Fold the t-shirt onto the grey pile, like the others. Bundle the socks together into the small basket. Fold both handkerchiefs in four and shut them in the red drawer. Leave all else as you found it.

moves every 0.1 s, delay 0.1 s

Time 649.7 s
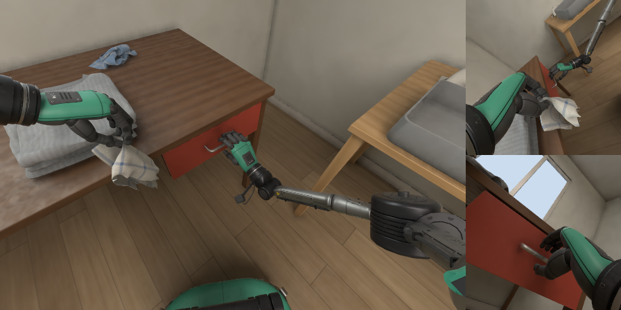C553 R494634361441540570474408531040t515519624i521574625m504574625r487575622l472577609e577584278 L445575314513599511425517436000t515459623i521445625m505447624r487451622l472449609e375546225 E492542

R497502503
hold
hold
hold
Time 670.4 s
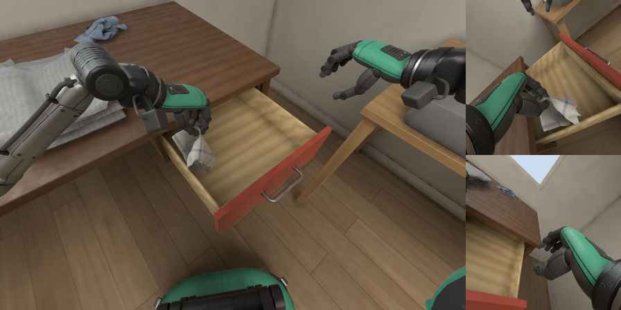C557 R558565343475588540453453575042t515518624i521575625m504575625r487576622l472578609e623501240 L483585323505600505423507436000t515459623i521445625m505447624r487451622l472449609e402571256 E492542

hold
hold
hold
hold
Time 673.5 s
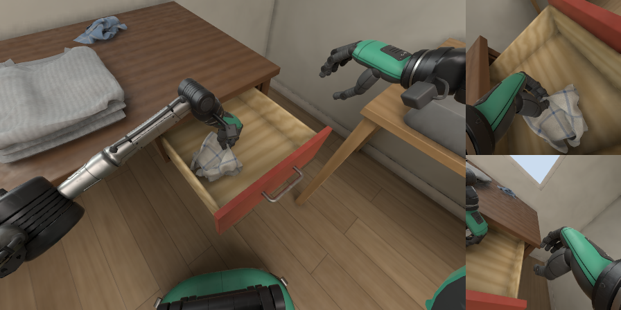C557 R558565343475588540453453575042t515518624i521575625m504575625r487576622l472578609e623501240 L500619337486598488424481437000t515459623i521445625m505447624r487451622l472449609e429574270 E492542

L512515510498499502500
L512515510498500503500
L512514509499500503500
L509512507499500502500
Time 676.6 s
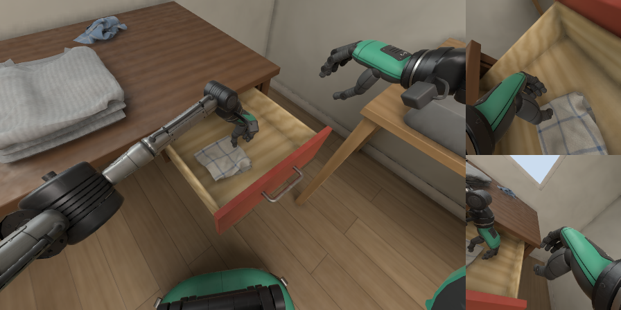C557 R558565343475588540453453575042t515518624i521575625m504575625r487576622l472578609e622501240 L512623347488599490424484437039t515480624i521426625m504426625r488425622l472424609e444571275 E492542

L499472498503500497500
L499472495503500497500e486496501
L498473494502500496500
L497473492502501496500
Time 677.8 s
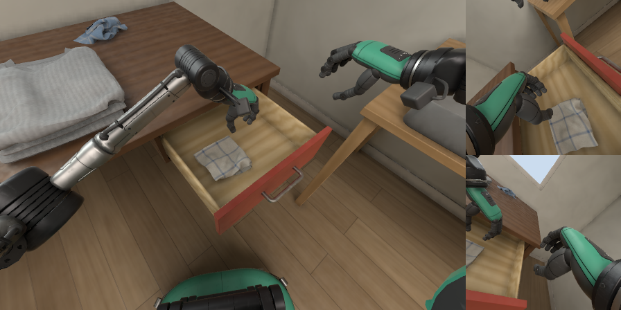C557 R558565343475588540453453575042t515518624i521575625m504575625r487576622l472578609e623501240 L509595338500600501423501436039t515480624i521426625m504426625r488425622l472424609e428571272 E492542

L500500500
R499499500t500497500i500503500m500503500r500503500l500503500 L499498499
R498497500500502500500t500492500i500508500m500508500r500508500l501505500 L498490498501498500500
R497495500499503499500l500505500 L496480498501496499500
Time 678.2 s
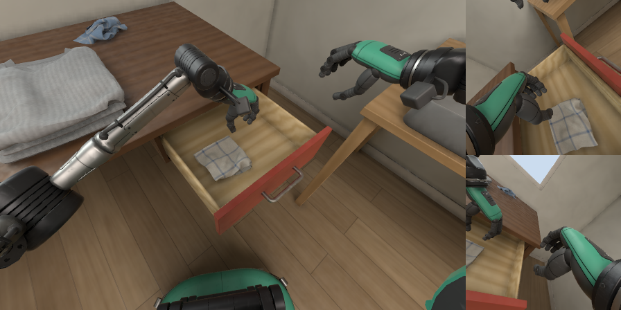C557 R557565343475588540453453575044t515517624i521577626m504576625r487577622l472579609e622501241 L509594338500600500424500435039t515480624i521426625m504426625r488425622l472424609e428571272 E492542

R495492499498504499500t500495500l500505500 L493468496502494498500
R493490500498506499500 L490460495503493497500
R492490500498506499500 L486461494503492497500
R493492500498506499500 L484467494502492497500
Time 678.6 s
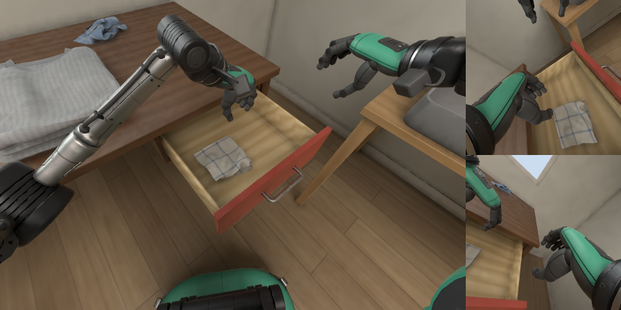C557 R555562343479590539458456579057t515511624i521583625m504583625r487583622l473585609e619495242 L506580337503600505430506429039t515480624i521426625m504426625r488425622l472424609e425569273 E492542

R494494501498505499500 L483474493503491498500
R495496501497505499500 L481480493504491498500
R495497501497505499500 L478484493504491498500
R495497501497505499500 L474485492503491498500
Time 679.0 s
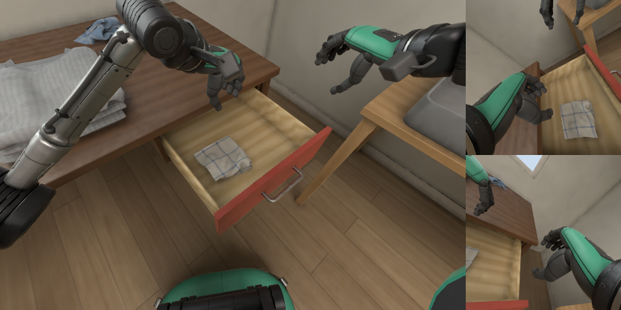C557 R553560343484592537464460584057t515511624i521583625m504583625r487583622l473585609e614487244 L498569334506599511441512420039t515480624i521426625m504426625r488425622l472424609e420568271 E492542

R495497501497505499500 L471486492504491498500
R495496501497505499500 L469487492504491498500
R496497501497504499500 L466488492504490498500
R496497502497504499500 L464489492504490499500
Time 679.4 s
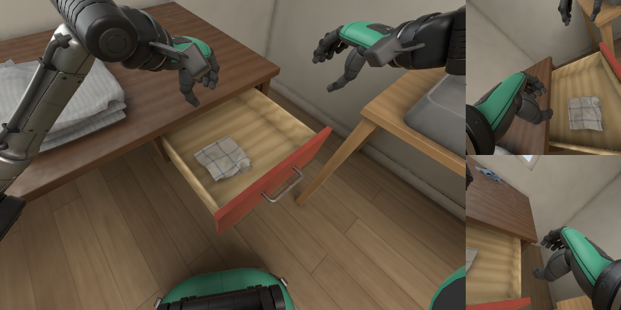C557 R551558344488593534470464588057t515511624i521583625m504583625r487583622l473585609e608480246 L485564331508598518453519414039t515480624i521426625m504426625r488425622l472424609e411569266 E492542

R496498502497505499500 L461490491504491499500e472497478
R496498502497505499500e488491505 L458491491504491498500
R496498501497505499500 L455493491504491498500
R497499501497504499500 L453494491504491498500
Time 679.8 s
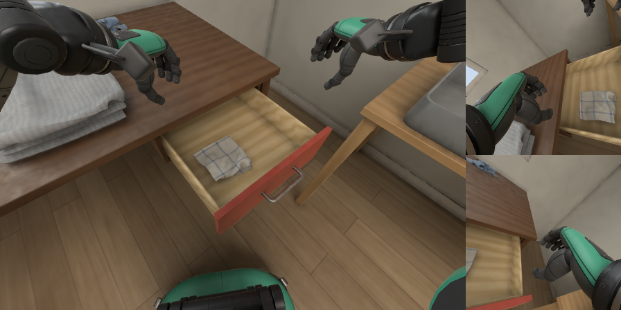C557 R550558345491595530476469592057t515511624i521583625m504583625r487583622l473585609e602475248 L467559328508596525466526410039t515480624i521426625m504426625r488425622l472424609e400568256 E492542

R497499502497504499500e488492504 L451495491504491498500
R498499502497505499500 L450497491504491498500
R498498501498504499500e492495503 L458498492503492499500
R498499500499503499500 L469498494502494499500
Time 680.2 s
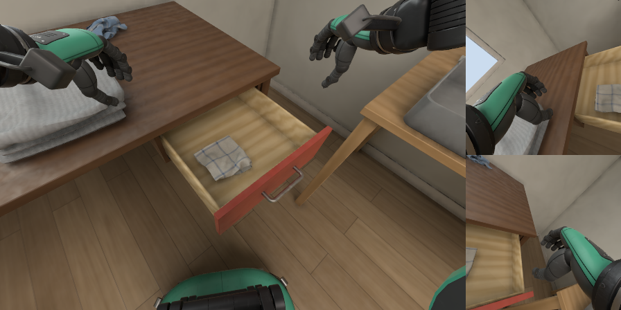C557 R549557345495596526482473595057t515511624i521583625m504583625r487583622l473585609e596471250 L446558324507594532480533408039t515480624i521426625m504426625r488425622l472424609e388566238 E492542

R500500500 L484499497
hold
L500500501500500501500
L500500500
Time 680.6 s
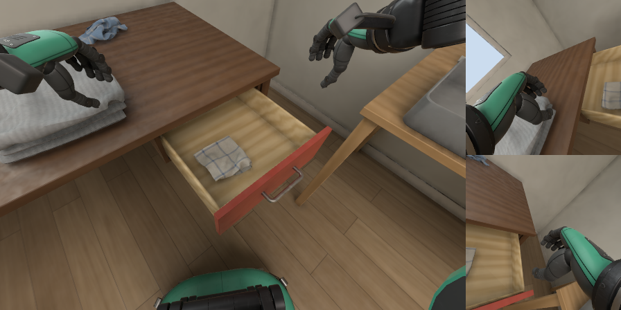C557 R549558345496597526484474595057t515511624i521583625m504583625r487583622l473585609e595471251 L440558323506594534483534407039t515480624i521426625m504426625r488425622l472424609e384564230 E492542

R500498500e504503500 L500499499
R500492499e524513500 L500492499e501495499
R500484499e543523502 L500484499501500500500e502486498
R501480499e545527505 L501479499e503480496
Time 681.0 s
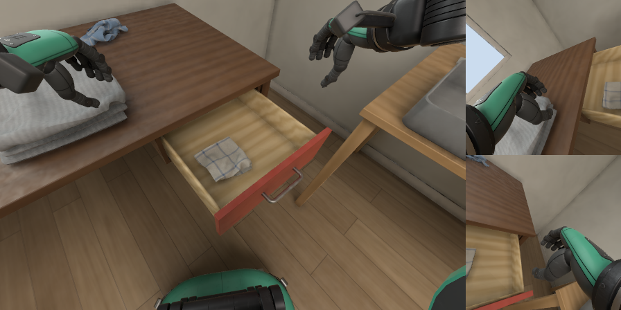C556 R548557346496597526483474595057t515511624i521583625m504583625r487583622l473585609e599475251 L440557323506594534483534408039t515480624i521426625m504426625r488425622l472424609e384565231 E492542

R502484499e536527507 L501484499e504482496
Re525526507 L500493501499500500500e504490498
R500501501e514521505
Re505511502 L499503501
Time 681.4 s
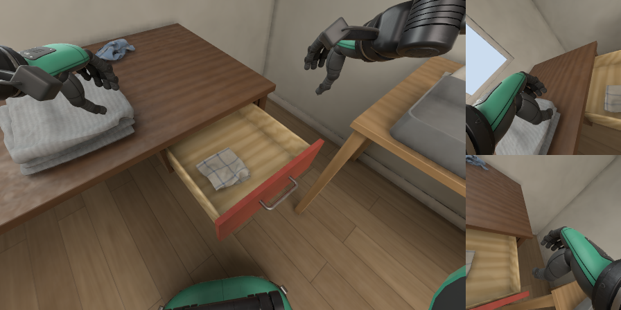C554 R548560350496597526483474595057t515511624i521583625m504583625r487583622l473585609e613494258 L440560327506594534483534408039t515480624i521426625m504426625r488425622l472424609e384567234 E492542

hold
R499498500500500501500
hold
B501501503
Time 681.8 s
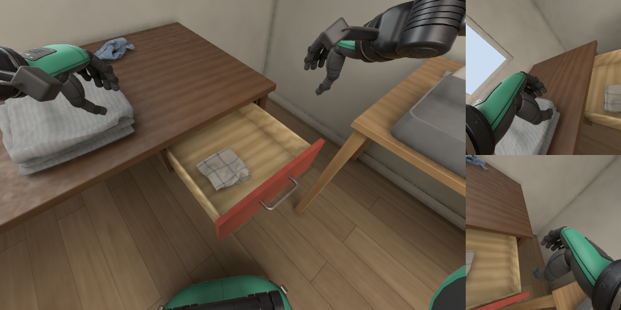C554 R548560350495597526484474595057t515511624i521583625m504583625r487583622l473585609e615496258 L440560327506594534483534408039t515480624i521426625m504426625r488425622l472424609e385567233 E492542

B503505513
B506511527
B508516541
B511521552
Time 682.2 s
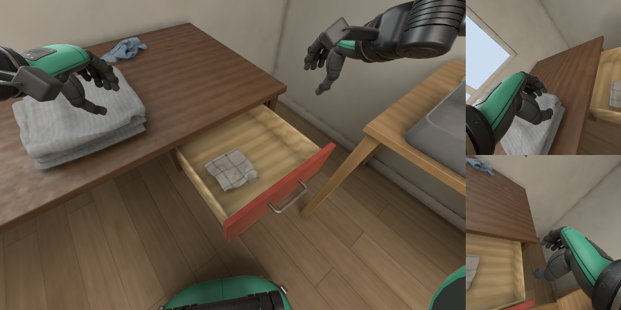C554 R548560350495597526484474595057t515511624i521583625m504583625r487583622l473585609e616496256 L439560327505594534483534408039t515480624i521426625m504426625r488425622l472424609e385567235 E492542

B513525562
B514528569
B514529573
B514530574
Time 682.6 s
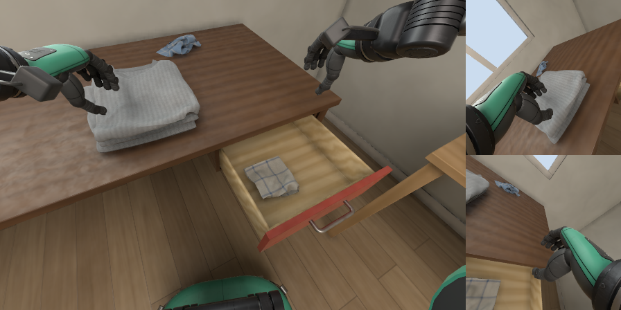C554 R548560350495597525484474595057t515511624i521583625m504583625r487583622l473585609e618496254 L439560327506594534483534408039t515480624i521426625m504426625r488425622l472424609e387567235 E492542

B514529572
L500499499 B514527567
R501499499 B512524559
B510519548
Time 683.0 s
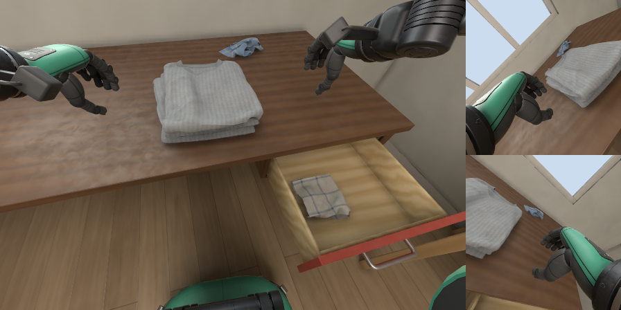C554 R548560350496597525484474595057t515511624i521583625m504583625r487583622l473585609e618496255 L440560327506594534483534408039t515480624i521426625m504426625r488425622l472424609e387567235 E492542

B508514536
B505509522
B502503509
B505500504
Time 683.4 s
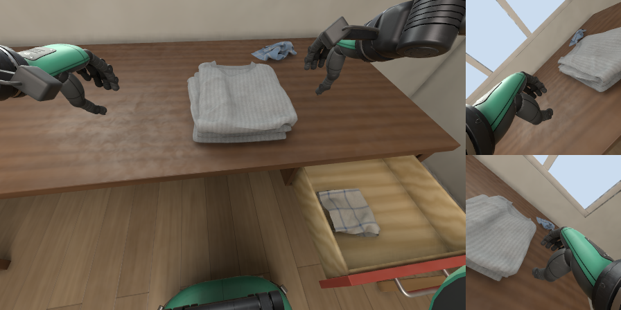C554 R548560350496597525484474595057t515511624i521583625m504583625r487583622l473585609e616496257 L440560327506594534483534408039t515480624i521426625m504426625r488425622l472424609e386567233 E492542

B511499506
B517498510
B523497513
B529497517
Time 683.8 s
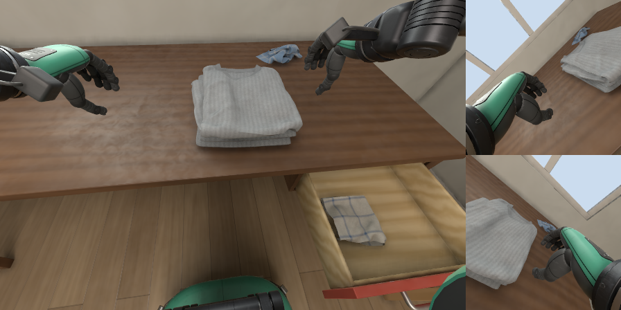C554 R548560350495597526484474595057t515511624i521583625m504583625r487583622l473585609e615496256 L440560327506594534483534408039t515480624i521426625m504426625r488425622l472424609e385567233 E492542

B533497520
B536497522
B538496523
B539496523
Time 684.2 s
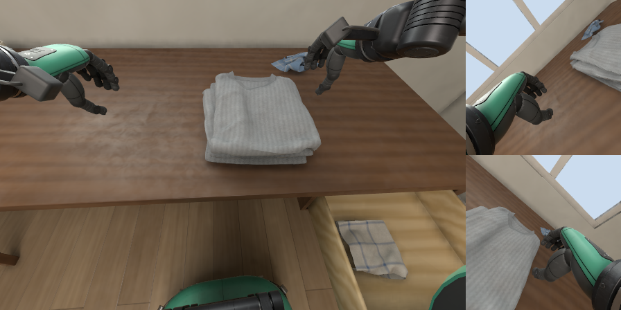C554 R548560350495597526484474595057t515511624i521583625m504583625r487583622l473585609e615496255 L439560327506594534483534408039t515480624i521426625m504426625r488425622l472424609e385567232 E492542

B539497523
B537497522
B533497521
B529497518
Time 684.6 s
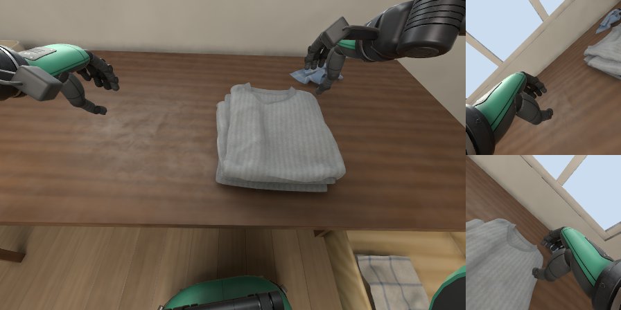C554 R548560350495597525484474595057t515511624i521583625m504583625r487583622l473585609e616496255 L440560327506594534483534407039t515480624i521426625m504426625r488425622l472424609e385567232 E492542

B524498514
B518498511
B512499507
hold
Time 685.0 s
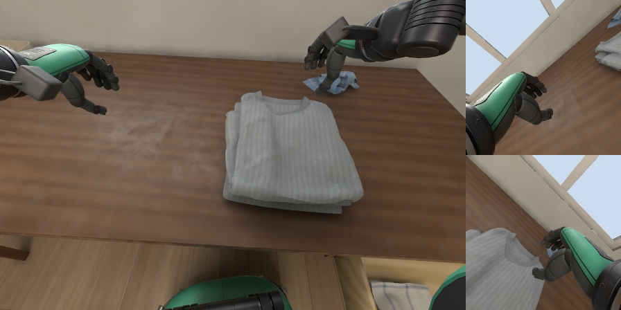C554 R548560350495597525484474595057t515511624i521583625m504583625r487583622l473585609e615496256 L440560327506594534483534407039t515480624i521426625m504426625r488425622l472424609e385567232 E492542

hold
hold
hold
hold
